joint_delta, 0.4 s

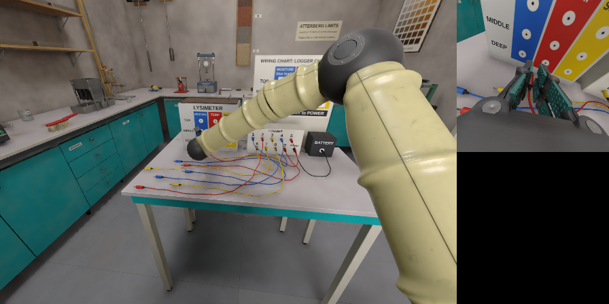R joints 130 -3 45 95 47 51 121, 900 197 951, 93 11 -36, 12 -99 0, 12. Torso joints 441. Base. Camera 141 9 1318, 88 9 -47, 10 -99 0

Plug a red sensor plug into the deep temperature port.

R484476486471559568509488 B500500500
